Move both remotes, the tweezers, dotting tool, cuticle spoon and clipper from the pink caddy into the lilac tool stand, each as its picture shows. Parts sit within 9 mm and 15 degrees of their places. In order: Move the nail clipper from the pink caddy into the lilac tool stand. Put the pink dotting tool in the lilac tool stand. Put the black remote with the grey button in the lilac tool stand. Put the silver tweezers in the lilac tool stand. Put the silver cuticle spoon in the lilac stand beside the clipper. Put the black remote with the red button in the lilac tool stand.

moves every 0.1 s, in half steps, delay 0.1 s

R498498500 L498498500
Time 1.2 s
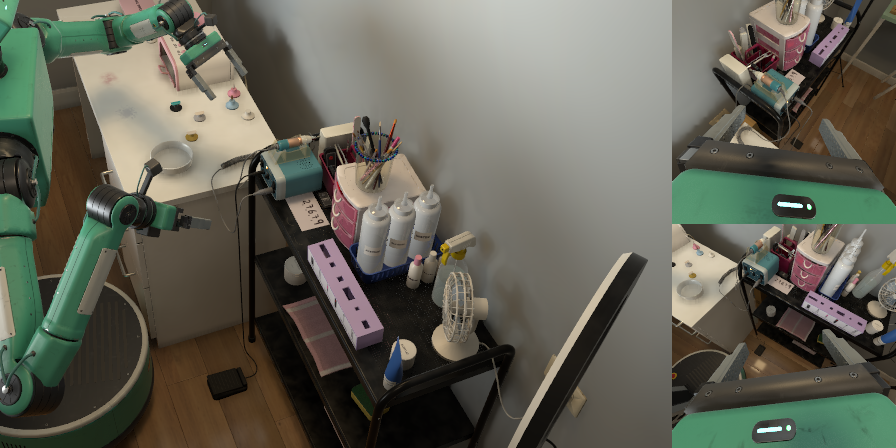C547 R448809533550567555585474454110e386835443 L459820658564565459441507420110e368838732

R498494500 L498494500
R498486500e500486500 L498486500e500488500
R498472502e500474500 L498472502e498474500
R496460501e500462500 L496460501e498462500
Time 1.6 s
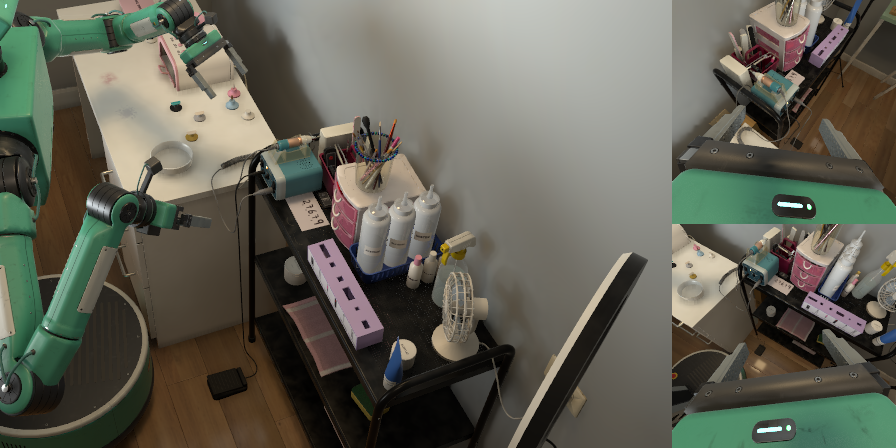C547 R448806533550567555585474454110e386832443 L459817658564565459441507420110e368835732

R496452499e502452498 L496452499e504458499
R498446500e505444495 L498446500e508454499
R498450500e505450497 L498450500e504456499
R498454500e502454498 L498454502e502458500
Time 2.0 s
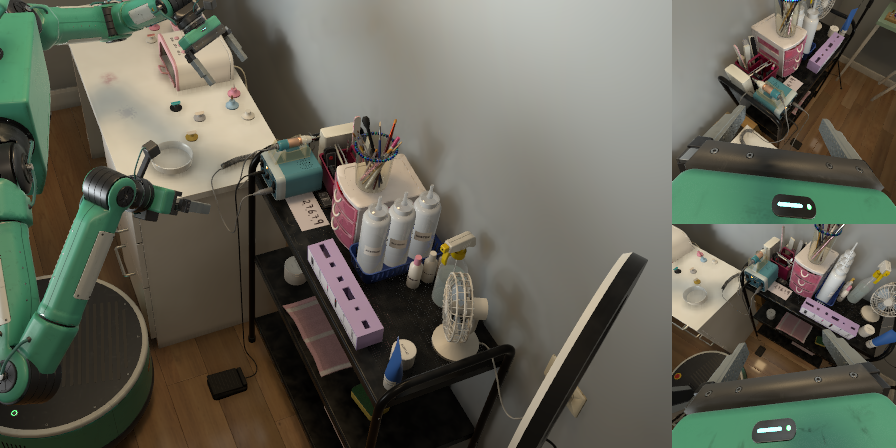C547 R448794533550567555585474454110e387821443 L459805658564565459441507420110e369825732

R498458502e500460500 L498458502e500460500
R496460501e500460500 L498460502e500460500
R496458499e500458500 L498458500e502462498
R498458500e500458500 L498458500e502460498
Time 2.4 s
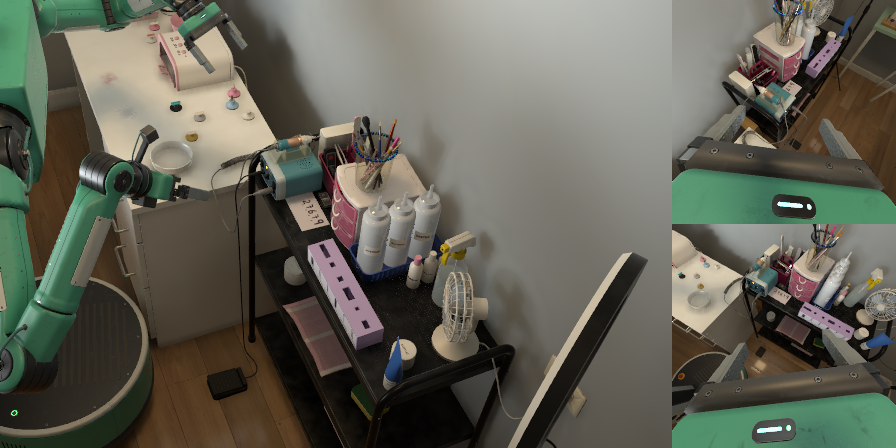C547 R448785533550567555585474454110e387812443 L459796658564565459441507420110e369816732

R498456500e500456500 L498456500e500458500
R498456502e500456500 L498456502e500458500
R496456501e500456500 L498456502e500458500
R498456500e500456500 L498456500e500458500
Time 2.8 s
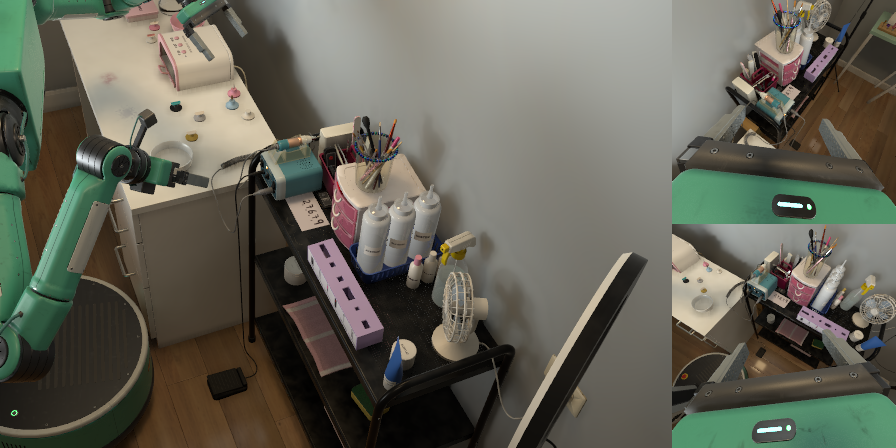C547 R448777533550567555585474454110e387803443 L459788658564565459441507420110e369806732

R498460500e500460500 L496458499e500460500
R498466500e498468502 L496466499e496464499
R496478499e495480503 L498480502e494476499
hold
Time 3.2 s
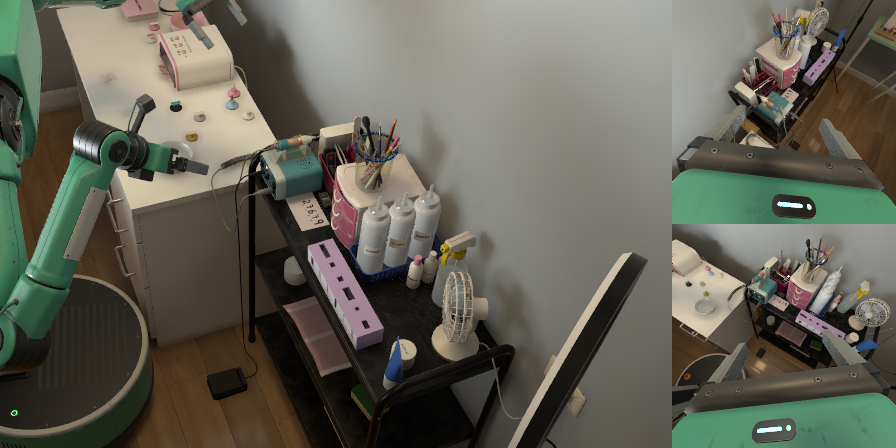C547 R448770533550567555585474454110e386796443 L459781658564565459441507420110e368799732

hold
hold
L498496500
hold
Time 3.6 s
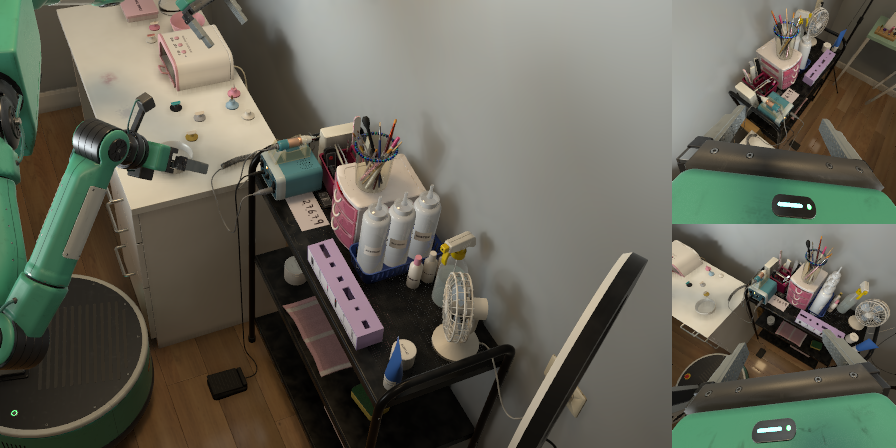C547 R448770533550567555585474454110e386796443 L459781658564565459441507420110e368799732

B500499500
B503496500
B507490500
B512483500
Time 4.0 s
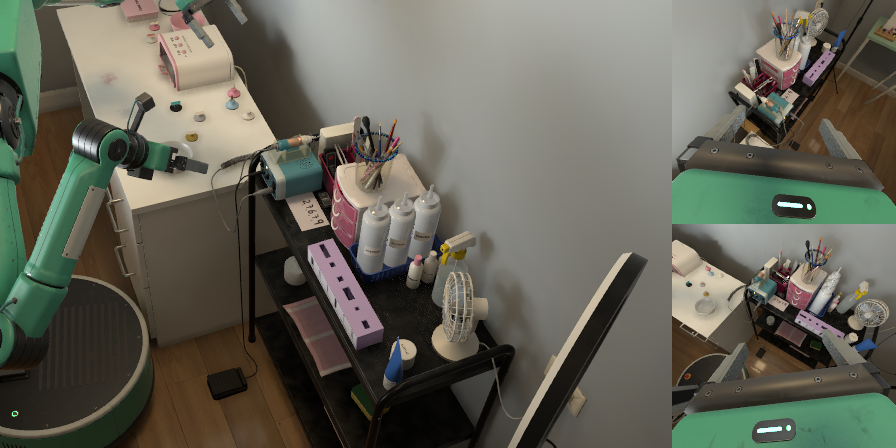C547 R449770532550567555585474454110e388796442 L460781657564565459441507420110e370799730

B516476500
B520470500
B524464500
B528459501
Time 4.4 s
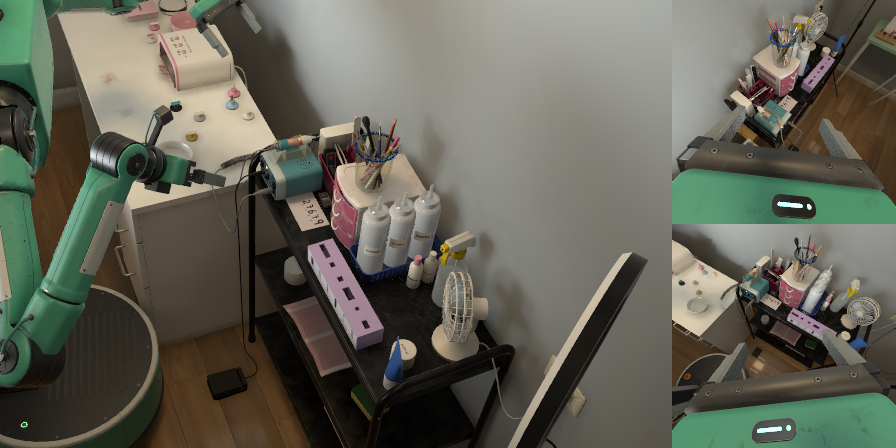C547 R461770521550567555585474454110e399796431 L471781646564565459441507420110e381799720

B531455501
R500500498 B533452500
B535448500
B537445501
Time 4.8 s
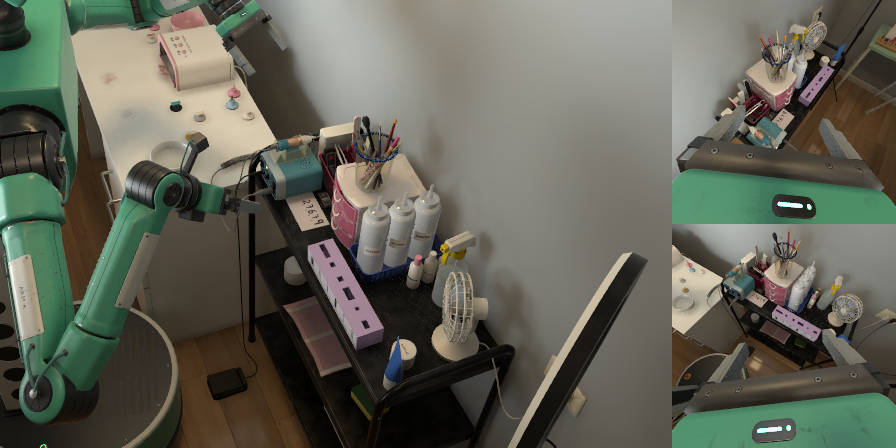C547 R482770501550567555585474455110e418796414 L492781626564565459441507419110e399799703

B539442501
B540441500
B540441500
B539442500
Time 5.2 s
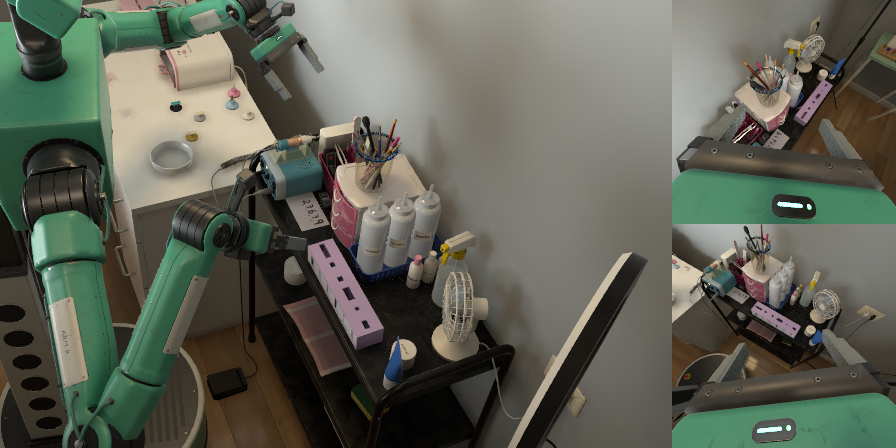C547 R505770479549567555585474455110e440796393 L515781604564565459441507419110e421799681

B538443500
B537445501
B536447501
B533451500
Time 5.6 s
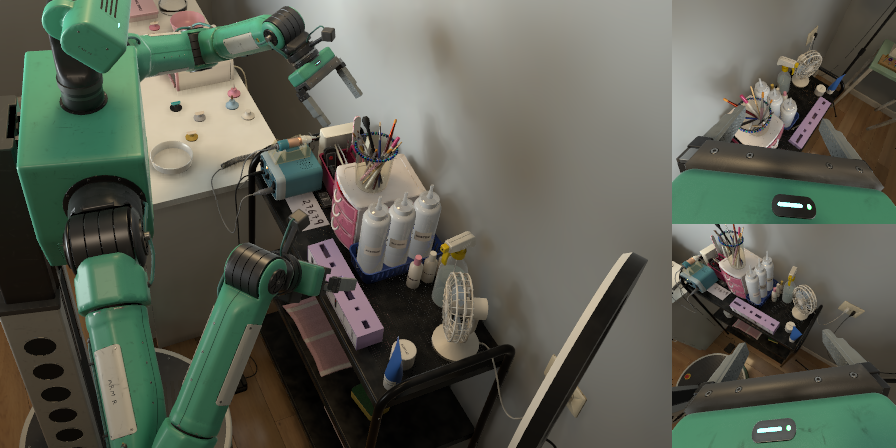C547 R523770462549567555585474455110e462796373 L533781587564565459441507419110e442798661

B530455500
B528459500
B525464500
B520470500
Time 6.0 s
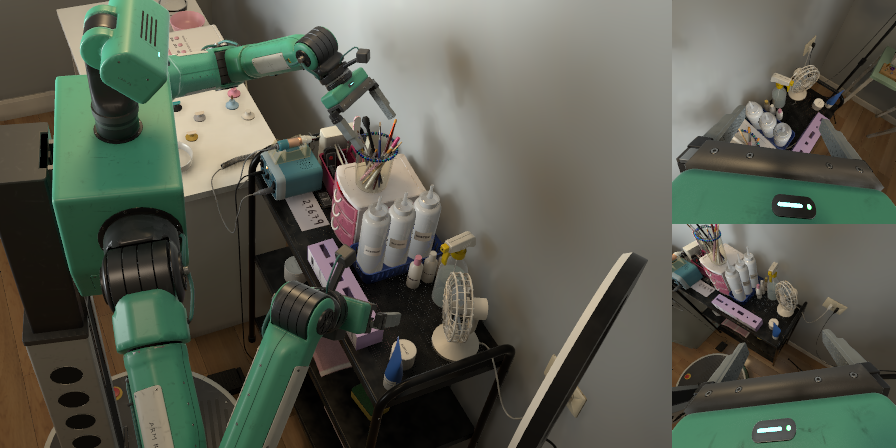C547 R541770445549567555585474455110e478796357 L551781570564565459441507419110e458798646

B516476501
B512482501
B508489500
B503495500
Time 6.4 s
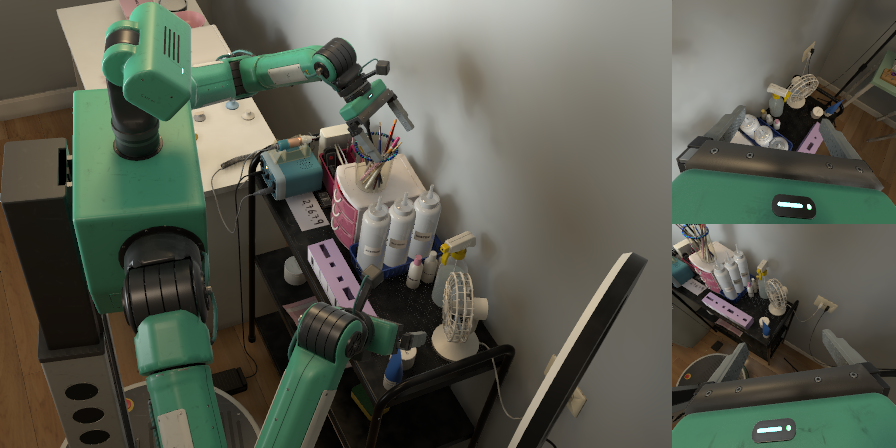C547 R547770440549567555586474455110e485796351 L557781565564565459442507419110e465798640

hold
hold
hold
hold
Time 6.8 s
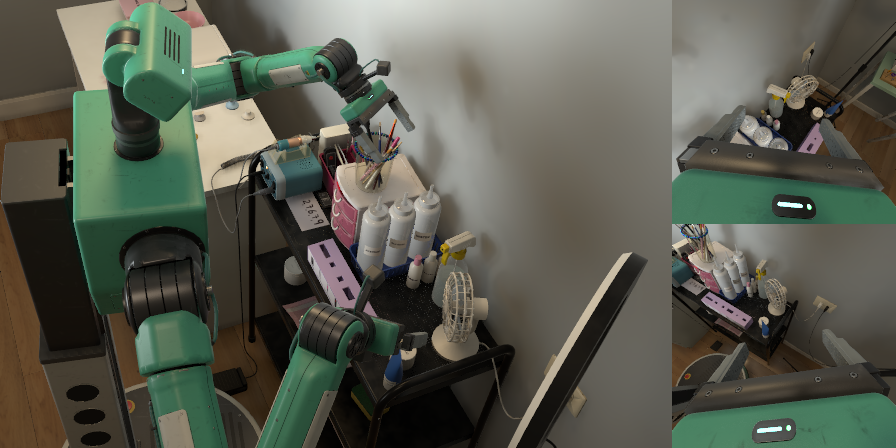C547 R547770440549567555586474455110e485796350 L556781565564565459442507419110e465798639

hold
hold
L492496497498502500500
L489496490494506499500e495496503
